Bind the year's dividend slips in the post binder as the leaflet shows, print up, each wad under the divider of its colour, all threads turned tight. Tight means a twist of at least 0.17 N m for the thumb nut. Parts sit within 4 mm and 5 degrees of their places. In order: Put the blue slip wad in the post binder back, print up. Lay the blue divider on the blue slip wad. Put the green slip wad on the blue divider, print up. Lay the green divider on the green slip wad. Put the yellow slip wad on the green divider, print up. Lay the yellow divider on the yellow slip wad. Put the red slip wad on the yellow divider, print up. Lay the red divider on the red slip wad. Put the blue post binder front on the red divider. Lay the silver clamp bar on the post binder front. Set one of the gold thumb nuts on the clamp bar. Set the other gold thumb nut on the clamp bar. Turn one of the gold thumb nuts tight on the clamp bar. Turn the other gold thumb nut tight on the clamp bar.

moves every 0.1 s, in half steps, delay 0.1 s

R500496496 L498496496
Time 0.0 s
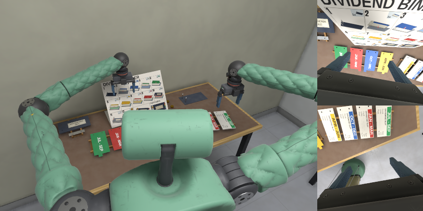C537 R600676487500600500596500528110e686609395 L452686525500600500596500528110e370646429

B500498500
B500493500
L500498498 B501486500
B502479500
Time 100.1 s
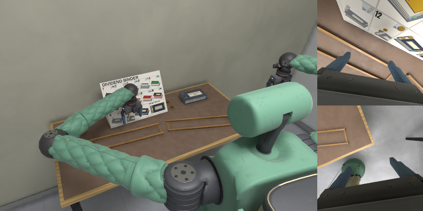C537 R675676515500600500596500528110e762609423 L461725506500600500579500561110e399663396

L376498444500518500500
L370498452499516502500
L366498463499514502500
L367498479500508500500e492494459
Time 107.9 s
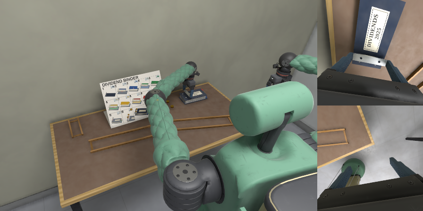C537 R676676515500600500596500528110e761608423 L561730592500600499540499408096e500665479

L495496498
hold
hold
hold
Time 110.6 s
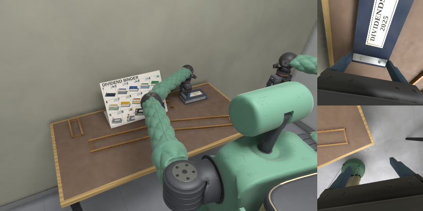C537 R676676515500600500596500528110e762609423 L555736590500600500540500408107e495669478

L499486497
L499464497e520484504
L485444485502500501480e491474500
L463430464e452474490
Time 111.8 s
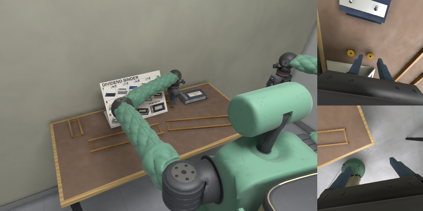C537 R676676515500600500596500528110e762609422 L532735567500600500541500409042e458669464

L495500496
hold
hold
L499514497
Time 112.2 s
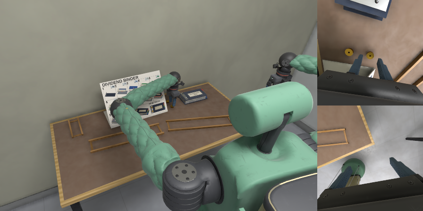C537 R675676515500600500596500528110e762609423 L531737567500600500542500409042e458669463

L499528497
L499532497
L498526499
L499514497
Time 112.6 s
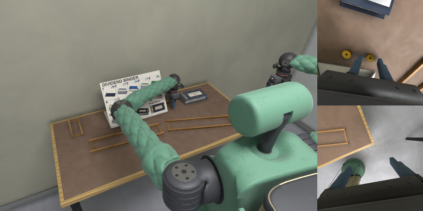C537 R675676515500600500596500528110e762609423 L531742567500600500542500409042e458672463

hold
L499496497
L499498497500500500476
hold
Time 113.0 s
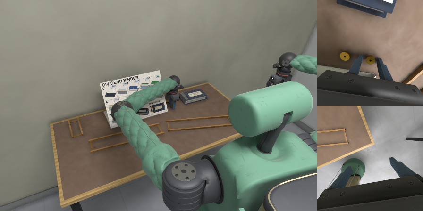C537 R676676515500600500596500528110e762609423 L531744567500600500542500409042e458674463

hold
L499496497
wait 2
L499496497502500501493
hold
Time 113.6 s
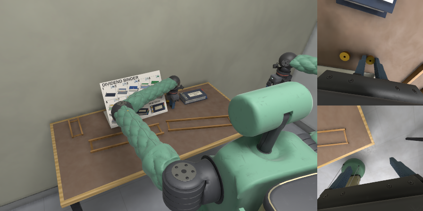C537 R676676515500600500596500528110e762609423 L531745567500600500542500409024e458674463

L499496497500500500500
hold
hold
L499472497
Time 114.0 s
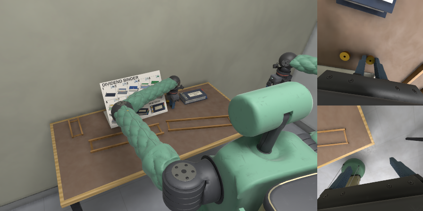C537 R676676515500600500596500528110e762609423 L531744567500600500542500409024e458674463

L501444498
L507410499500494500500e512462512
L517398496500480500500e519454517
L539420500500448500500e534468522
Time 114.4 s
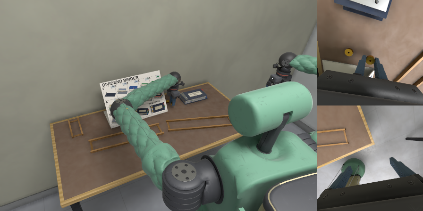C537 R675676515500600500596500528110e762609423 L531737567500600500542500409024e458669463

L556468501500418500500e550496526
L544494508500406500500e549508523
L520496515500400500500e538508517
L505498518501402498500e533510514
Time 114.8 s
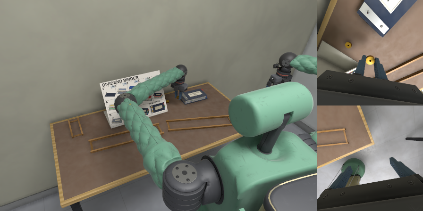C537 R676676515500600500596500528110e762609423 L541724568499600500584500445024e464664467

L504496517501402498500
L504496517500402500500
L506498516502402501500
L508496517502402501500e538508517
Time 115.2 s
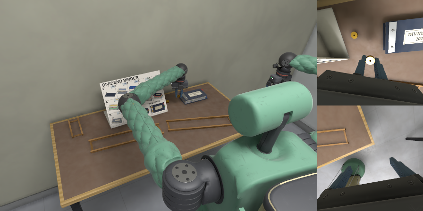C537 R675676515500600500596500528110e762609423 L542724572500600499599500517024e468665469

L505496518500402500500e537504514
L504496517500402500500e539508515
L504498517500402500500e541510516
L505496518502400501500e543510517
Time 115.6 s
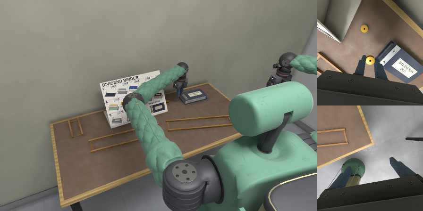C537 R676676515500600500596500528110e762609423 L544724576500600499561500579024e473666471

L505494518502398501500e540508513
L506496516502402501500e542510514
L505496519501402498500e544508515
L509504530501408498500
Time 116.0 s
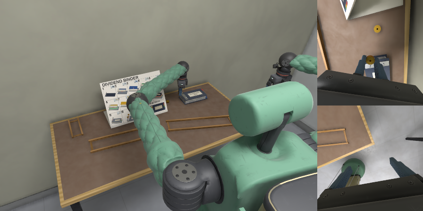C537 R676676515500600500596500528110e762609423 L545724581500600500490500600024e478667473

L512510538502420501500
L513516541501448503500
L513516536500478500500
L507508518
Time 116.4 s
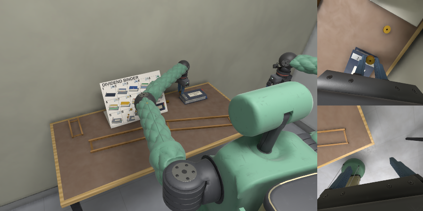C537 R676676515500600500596500528110e762609423 L548727589500600500438500578024e489668476

L500500504
L496496498502500501500
hold
L501496498500498500500
